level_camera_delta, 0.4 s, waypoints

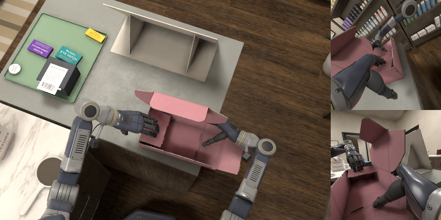R 141 1168 340, -86 51 2, -29 -53 79, 96, tips 20 -10 124, 22 103 125, 4 107 126, -13 107 122, -28 105 102. L -86 1145 318, 26 97 -2, -96 26 11, 96, tips 16 12 123, 20 -100 126, 4 -106 126, -13 -107 122, -28 -104 102. Base. Camera 2096, 0 94 34, 100 0 0

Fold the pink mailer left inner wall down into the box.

R498508501503500500500t478498496i500500500m500500500r500499500l501499501 L500503506500513500500t500500500i501506501m500500500r500499500l500500500 B500500500
